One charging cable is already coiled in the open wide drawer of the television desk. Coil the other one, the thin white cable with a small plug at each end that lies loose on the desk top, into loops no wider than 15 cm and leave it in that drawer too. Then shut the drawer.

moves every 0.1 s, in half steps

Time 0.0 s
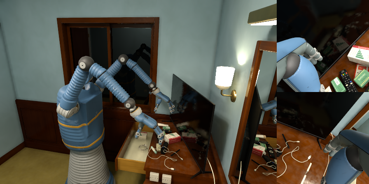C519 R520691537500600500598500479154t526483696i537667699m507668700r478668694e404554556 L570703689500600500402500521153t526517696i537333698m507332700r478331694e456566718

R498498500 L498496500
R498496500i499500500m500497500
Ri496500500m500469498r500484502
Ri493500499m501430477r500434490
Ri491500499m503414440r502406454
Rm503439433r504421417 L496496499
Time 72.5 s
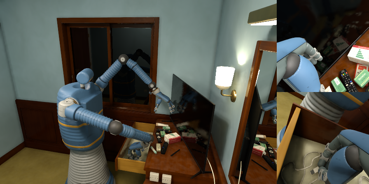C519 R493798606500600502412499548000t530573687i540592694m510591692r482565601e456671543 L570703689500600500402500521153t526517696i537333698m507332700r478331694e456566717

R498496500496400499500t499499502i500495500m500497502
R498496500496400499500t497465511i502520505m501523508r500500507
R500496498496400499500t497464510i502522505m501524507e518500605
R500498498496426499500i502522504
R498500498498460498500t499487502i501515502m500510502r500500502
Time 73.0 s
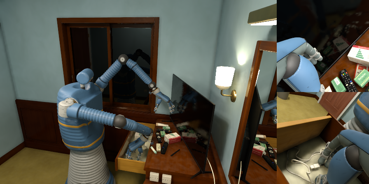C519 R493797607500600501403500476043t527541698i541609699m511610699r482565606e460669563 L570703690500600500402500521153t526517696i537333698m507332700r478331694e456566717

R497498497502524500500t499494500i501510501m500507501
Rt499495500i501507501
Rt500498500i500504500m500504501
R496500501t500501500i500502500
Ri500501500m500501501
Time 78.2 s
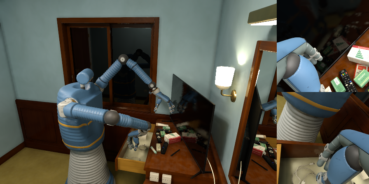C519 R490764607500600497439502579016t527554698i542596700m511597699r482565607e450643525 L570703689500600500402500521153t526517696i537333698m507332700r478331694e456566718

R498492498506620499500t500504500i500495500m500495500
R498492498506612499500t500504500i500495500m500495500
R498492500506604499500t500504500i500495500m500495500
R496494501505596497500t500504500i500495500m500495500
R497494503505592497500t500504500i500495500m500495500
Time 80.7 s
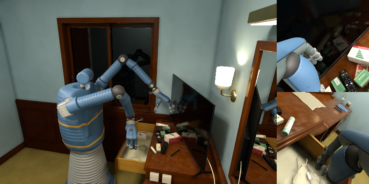C519 R490763606501600499496499400000t526579692i545581699m505576695r481568593e456613580 L570703690500600500402500521153t526517696i537333698m507332700r478331694e456566717

R496500501502624502500t503518491i495488495m504495498r500501496
R496500501502624502500t501509495i495491497m503499500r500501496
R498498500502626500500t500503498i498493498m502500501r500501496
R498498498504626499500t498496500i498496499m501503502r500501496
R498498498504626499500t497490502i499499500m501506503r500501496
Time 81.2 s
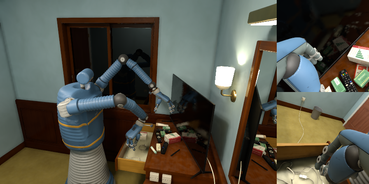C519 R490763607501600499415500447000t528578691i545584700m508577696r481569587e460628572 L570703689500600500402500521153t526517696i537333698m507332700r478331694e456566717

R498498498504624499500t496484503i500503501m500509504r499502497
R498498498504624499500t495484504i501504502m500510505r500500503e493530407
R498498498504626499500t495484503m499510505r500499507
R498496498504626499500t495488503m499508504r500498508
R500496498506626499500t500505499i498495498m500498499r500498507
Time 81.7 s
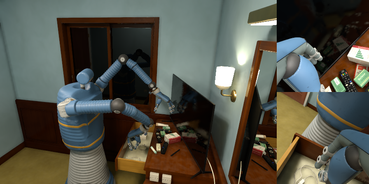C519 R490764607500600498409501540000t524562694i546588702m507587701r481568593e458631551 L570703689500600500402500521153t526517696i537333698m507332700r478331694e456566718

R500494498506626499500t501492502i499499499m501500500r500496515e457482374
R499494496506624499500t501493503i499500500m502500500
R495502497506610499500t501493502i499502500m502501500r500499509e446492381
R488520494506584499500t501498501i499500500m501499500e456524397 L498496500
R480544494506560499500t501501500i499499499e465556412
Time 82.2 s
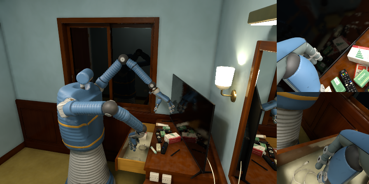C519 R489766606500600498468502595003t525556697i544586701m510586700r481565607e448625526 L570703689500600500402500521153t526517696i537333698m507332700r478331694e456566718

R474564494504546499500t501501501m501499500e473570428
R472572492504538499500i499499500e478576439
R472568492503530497500t501502501i499499500e480576449
R476556493503522497500t500503500m500499499e482566459
R481542496502514498500t501505500m501499499e487558470
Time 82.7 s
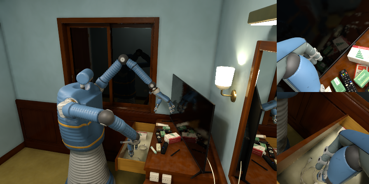C519 R484781605500600499493501600000t526559698i542584700m511584700r481565607e443637514 L570703689500600500402500521153t526517696i537333698m507332700r478331694e456566718

R489524498502508498500e494542485
Rt500504501e499526494
Rt500504500
Rt501507498i499496498m499496498r500500499
Rt502522491i497488495m498489494r500500496
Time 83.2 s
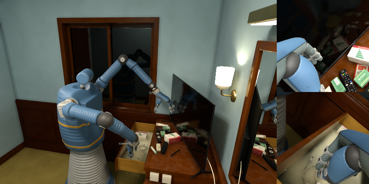C519 R483783605501600500496500600000t527566697i542583699m511583699r481565606e442641512 L570703689500600500402500521153t526517696i537333698m507332700r478331694e456566718

Rt505540481i495480491m497480489r500500495
Rt505537483m498483491r500500495
Rt504528487i496486494m501488494r500500495
R498498500t502520491i496489495m504497498r500501495
Rt500513494i497492497m502499499r500501496
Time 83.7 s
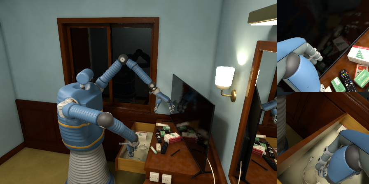C519 R483783605501600500496500600000t528570695i542583699m509577696r481565598e442641512 L570703689500600500402500521153t526517696i537333698m507332700r478331694e456566718

Rt500507496i499495498m500501500r500501496
Rt499500499i500498500m499504502r500501496
Rt499494501i501501501m500507504r500501496
Rt499493501i500502501m500508504r500501496
R498498500i500501500m499507503r500502498
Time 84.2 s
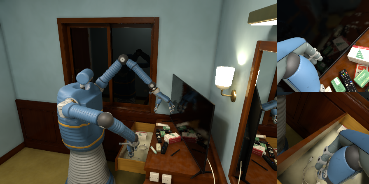C519 R483783605501600500496500600000t528565696i543585700m509583699r481567592e442641512 L570703689500600500402500521153t526517696i537333698m507332700r478331694e456566718

R496510501500504500500t499495501i500503500m500504501r500500502e499530494
R496526499500508500500t499494501i500507500m501507500r500498508e495546489
R493542497500510500500t500492501i500509500m502509500r500496511e495560489
R495548497500508500500t500494501i499507500r500497511e493564489 Le513514495
R496544499502506500500r500499508
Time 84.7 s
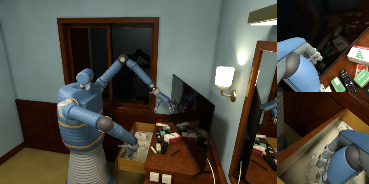C519 R483791605500600500501500600013t527555697i543594700m510594700r481564604e441648510 L570703689500600500402500521153t526517696i537333698m507332700r478331694e456566718

R498540498
R498534498
R498526500
R498514500500500498500t500501500i499499499m501499499
hold
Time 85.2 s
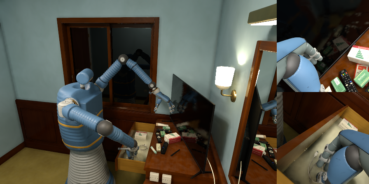C519 R483797605500600500502500600013t527555698i542594700m511594700r481564607e441655510 L570703689500600500402500521153t526517696i537333698m507332700r478331694e456566718

Rt499500500i500498499
Rt500507498i500495499m500496498r500501498
Rt501515496i499492498m499492497r500500495
Rt502524492i498489496m499489495
Rt501517494i498492497m499493497r500500495
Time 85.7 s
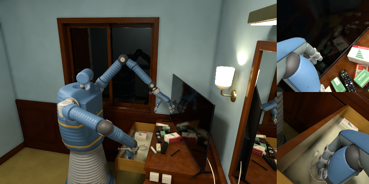C519 R483798605500600500502500600000t528569693i541586697m510585696r481564602e442655511 L570703689500600500402500521153t526517696i537333698m507332700r478331694e456566718

Rt498488504i501508502m501508503r500500504
R498500498m501509504
Ri501508503
Rt499491503i501506502
Rt499491503
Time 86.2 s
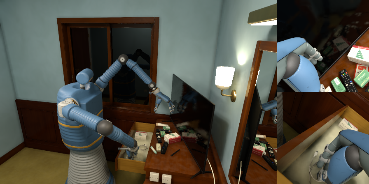C519 R483797605500600500502500600007t527560697i541593699m511594699r481564606e441655510 L570703689500600500402500521153t526517696i537333698m507332700r478331694e456566718

Rt500491502
R497504497500498500500t500487502i501507501m500504500
R505506497500484500500t500478501i500515501m500511500
R514506499500468500500t499477501i500516500
R523506501500458500500t499480500i500514500
